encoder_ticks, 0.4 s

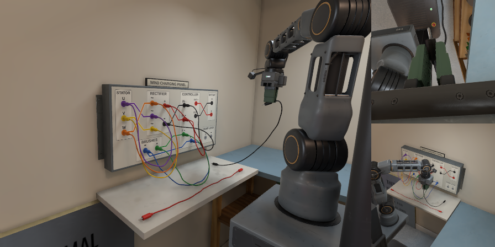R joints 47 -15 111 2 82 -48, 269 -215 364, 5 -1 -100, 2 -100 1, 12. Torso joints 503. Base. Camera -62 615 378, 69 -71 -15, -72 -70 3
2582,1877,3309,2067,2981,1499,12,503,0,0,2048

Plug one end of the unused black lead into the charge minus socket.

2581,1877,3308,2067,2981,1499,0,503,0,0,2048
